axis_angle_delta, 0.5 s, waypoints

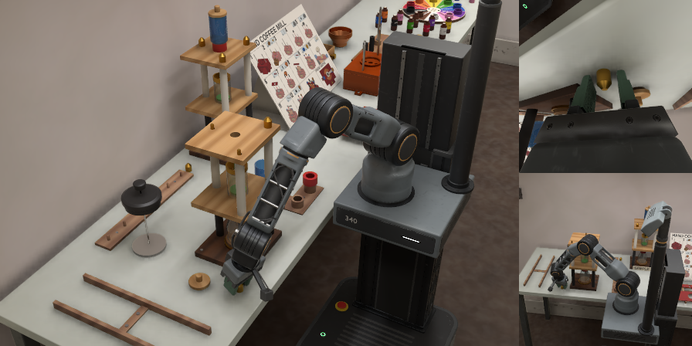R 508 -213 845, -8 -33 -94, 97 -24 0, 36. Base. Camera 1491 477 2006, -70 -44 -57, -51 86 -3

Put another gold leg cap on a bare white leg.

position: 0.0 0.0 0.0; gripper: 0.0
base: 0.0 0.0 0.0
